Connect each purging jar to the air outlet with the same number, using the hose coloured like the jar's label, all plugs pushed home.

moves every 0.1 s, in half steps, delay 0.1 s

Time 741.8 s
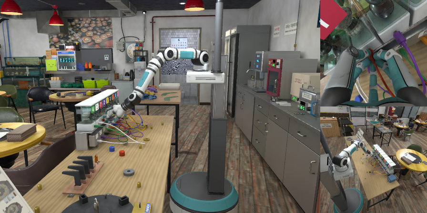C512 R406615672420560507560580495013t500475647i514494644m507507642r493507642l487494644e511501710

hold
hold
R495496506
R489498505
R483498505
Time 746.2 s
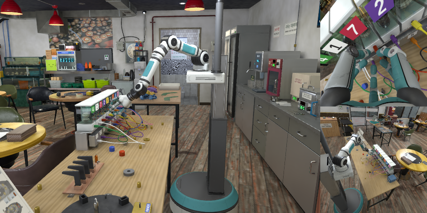C512 R416597671420560507560580495033t500475647i524492646m515520647r485520646l476492647e517481709

hold
B500497500
B499494500
B499494500
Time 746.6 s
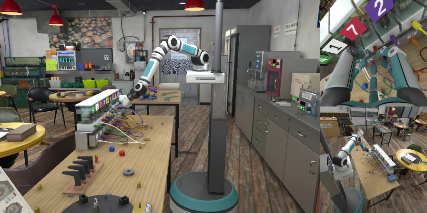C512 R416597672420560507560580495033t500475647i524492646m515520646r485520646l476492647e517481710

hold
hold
hold
hold
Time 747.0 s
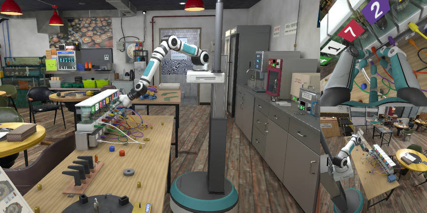C512 R417597673420560507560580495033t500475647i524492646m515520646r485520646l476492647e517481711

hold
hold
hold
hold
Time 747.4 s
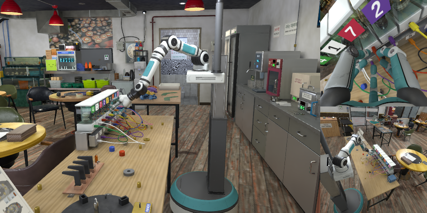C512 R417597673420560507560580495033t500475647i524492646m515520646r485520646l476492647e517481711

R500498508
R491496538
R482494570
R479498582
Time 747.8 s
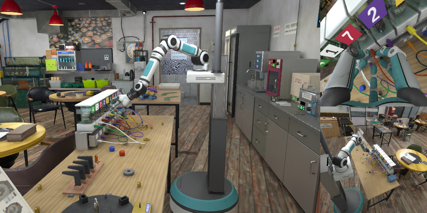C512 R414597681420560507560580495033t500475647i524492646m515520646r485520646l476492647e515479715

R480508571
R480532544
R485550519
R494538506
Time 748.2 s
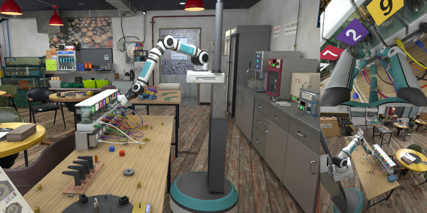C512 R410602691420560507560580495033t500475647i524492646m515520646r485520646l476492647e511480719

hold
R503496503
hold
R501500504
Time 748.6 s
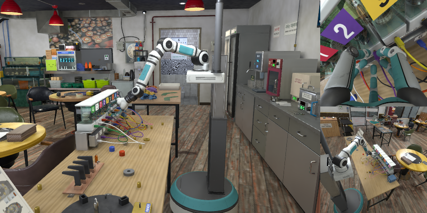C512 R409605691420560507560580495033t500475647i524492646m515520646r485520646l476492647e510485719

R497518503
R495536504
R492538502
R494532502500500500500
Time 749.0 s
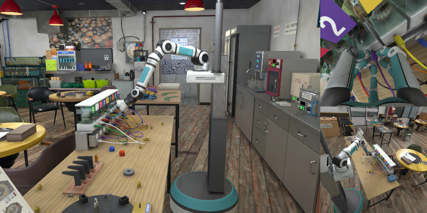C512 R408612691420560507560580495033t500475647i524492646m515520646r485520646l476492647e508491719

R499518502
hold
R503496503500500500500
hold
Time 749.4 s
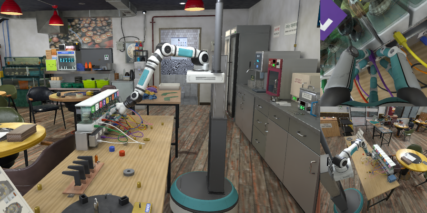C512 R407615691421560507560580495033t500475647i524492646m515520646r485520646l476492647e507493719

Ri491503500m494493500r505492500l509503500
Ri487505496m490488494r508489496l514504495
Ri485505494m490487493r509487494l516505493
Ri484505491m490486491r510487492l517505491
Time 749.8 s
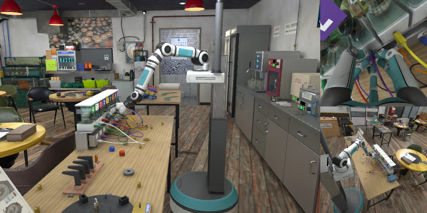C512 R407614691421560507560580495019t500475647i514496644m508511643r492511644l486495644e507493719

Ri484505491m491487491r509488492l517506489
Ri484506489m490487490r510487490l517507488
Rm490489490
Ri484507489m490490491r510490491
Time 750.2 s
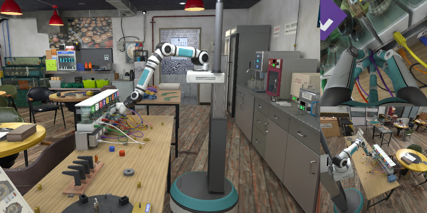C512 R407614691421560507560580495014t500475647i513494644m507507642r493508642l487494644e507493719

hold
Rm490491491
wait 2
R494498502
R489498503
R484498503
